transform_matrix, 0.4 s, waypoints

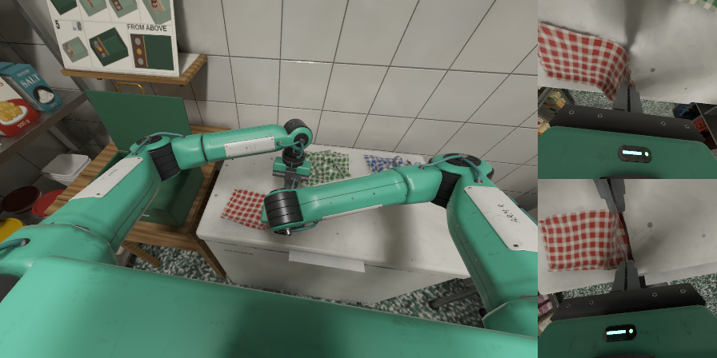R 412 10 93, 36 -2 -93, -5 -100 0, 2. L 514 5 96, -31 2 -95, -7 -100 0, 2. Base. Head 9 52. Camera 131 12 654, 61 9 -79, 15 -99 0
right matrix: 0.933 -0.048 0.356 0.412 -0.044 -0.999 -0.019 0.010 0.356 0.002 -0.934 0.093; gripper: 0.002
left matrix: 0.950 -0.068 -0.306 0.514 -0.065 -0.998 0.019 0.005 -0.307 0.002 -0.952 0.096; gripper: 0.002
base: 0.000 0.000 0.000
head: 0.150 0.901

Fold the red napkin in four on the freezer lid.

right matrix: 0.929 -0.113 0.352 0.417 -0.105 -0.994 -0.042 0.033 0.355 0.002 -0.935 0.133; gripper: 0.003
left matrix: 0.942 -0.137 -0.307 0.519 -0.128 -0.991 0.048 0.022 -0.311 -0.006 -0.951 0.136; gripper: 0.003
